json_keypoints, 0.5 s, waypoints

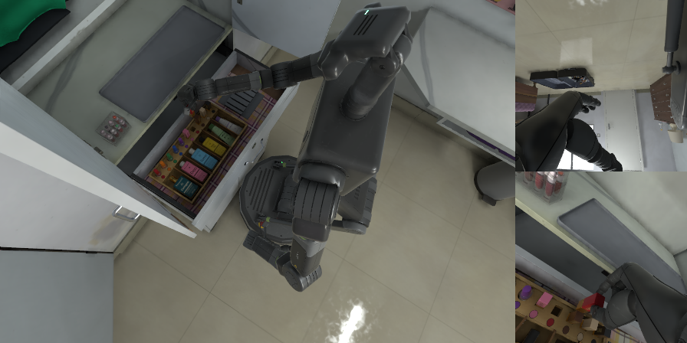R 552 -131 725, -1 0 -100, 96 -27 -1, 7, tips 16 30 124, 18 60 126, 7 45 63, -10 43 56, -22 42 50. L -105 310 616, -92 -21 34, 40 -45 80, 96, tips 15 12 123, 21 -106 124, 4 -106 125, -13 -107 122, -28 -104 102. Base. Camera 159 400 1815, 2 -30 -95, -95 -30 7
{"right": {"points": [552.8, -131.2, 845.3, 538.9, -127.4, 725.4, 565.4, -134.8, 725.3], "thumb": [15.7, 30.1, 124.0], "index": [17.5, 59.9, 125.8], "middle": [6.6, 45.3, 62.6], "ring": [-10.1, 42.6, 55.9], "little": [-22.0, 42.0, 50.5]}, "left": {"points": [5.0, 336.0, 575.9, -82.0, 284.0, 662.5, -128.1, 336.7, 570.0], "thumb": [15.1, 12.0, 123.1], "index": [21.1, -105.7, 124.2], "middle": [4.0, -106.2, 125.3], "ring": [-12.5, -106.9, 121.6], "little": [-28.1, -104.4, 102.2]}, "base": [0.0, 0.0, 0.000]}

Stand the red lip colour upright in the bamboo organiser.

{"right": {"points": [549.5, -96.1, 781.3, 540.0, -93.8, 661.3, 559.4, -98.7, 661.4], "thumb": [19.6, 47.1, 119.0], "index": [19.0, 42.8, 119.5], "middle": [6.6, 45.3, 62.5], "ring": [-10.2, 42.8, 55.7], "little": [-21.5, 41.6, 50.7]}, "left": {"points": [5.3, 335.3, 576.8, -82.4, 283.4, 662.7, -127.8, 336.2, 569.9]}}
